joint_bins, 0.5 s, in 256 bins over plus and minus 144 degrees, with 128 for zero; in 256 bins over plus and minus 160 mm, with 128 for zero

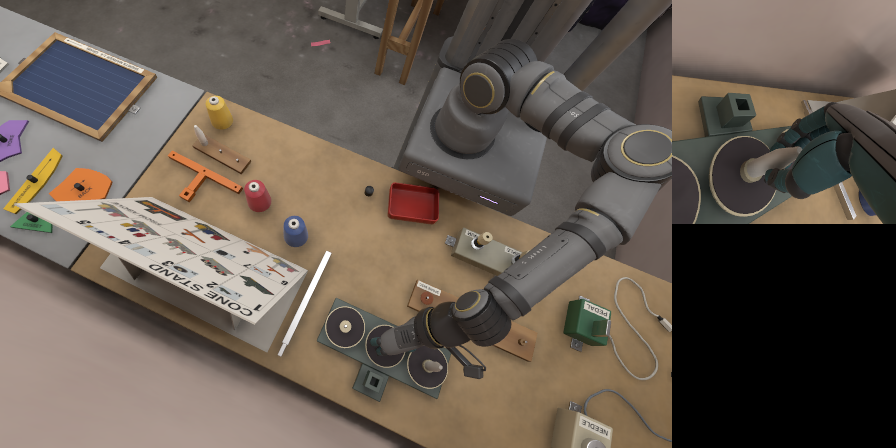R joints -62 73 -71 97 51 40 40, 550 21 76, -1 2 -100, 58 -81 -2, 10, tips 10 28 104, 18 52 105, 3 49 104. Torso joints 574. Base. Camera 620 -101 761, -35 -10 -93, -40 91 5

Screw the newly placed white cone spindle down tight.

130 131 126 123 126 135 138 0 129 130 128 128 128 129 128 128 128 128 128 128 128
